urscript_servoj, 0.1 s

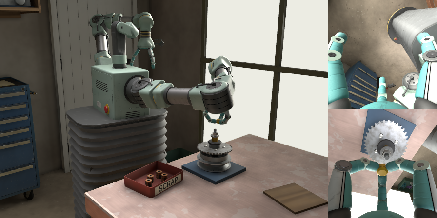R joints 121 80 -100 134 -118 126 101, 306 -370 215, 1 -1 -100, 2 100 -1, 15, tips 0 -16 131, 14 8 131, -13 8 131. L joints -9 135 45 120 -71 108 -72, 290 249 398, 0 0 -100, 0 -100 0, 142, tips 0 82 147, 71 -41 147, -71 -41 147. Torso joints 314. Base. Camera -576 -1396 636, 50 83 -26, 86 -51 0
servoj([2.1032, 1.4011, -1.7437, 2.3310, -2.0540, 2.2050, 1.7582]) # right
rq_move(228) # right
set_thumb([0.000, -0.016, 0.131]) # right
set_index([0.014, 0.008, 0.131]) # right
set_middle([-0.013, 0.008, 0.131]) # right
servoj([-0.1517, 2.3626, 0.7865, 2.0994, -1.2398, 1.8782, -1.2599]) # left
rq_move(0) # left
set_thumb([0.000, 0.082, 0.147]) # left
set_index([0.071, -0.041, 0.147]) # left
set_middle([-0.071, -0.041, 0.147]) # left
set_torso([0.314])
set_base([0.000, 0.000, 0.0000])

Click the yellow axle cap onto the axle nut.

servoj([2.0835, 1.4170, -1.7375, 2.3766, -2.0417, 2.1862, 1.7997]) # right
rq_move(255) # right
set_thumb([0.000, -0.011, 0.128]) # right
set_index([0.006, 0.004, 0.126]) # right
set_middle([-0.005, 0.003, 0.126]) # right
servoj([-0.1530, 2.3632, 0.7863, 2.0983, -1.2401, 1.8775, -1.2601]) # left
set_base([0.000, 0.000, 0.0001])
